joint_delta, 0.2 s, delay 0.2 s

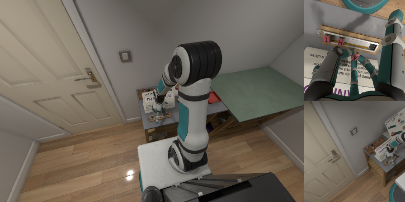R joints -2 20 133 -4 25 -43, 444 9 69, 3 -3 -100, 65 76 0, 16, tips 0 -16 146, 107 -34 135, 9 13 147, -10 13 146, -105 -35 135. Torso joints 640. Base. Camera 14 170 818, 59 -14 -80, -23 -97 0

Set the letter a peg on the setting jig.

R391519522565489417498t500500500i502499498m498499499r501500499l500500499
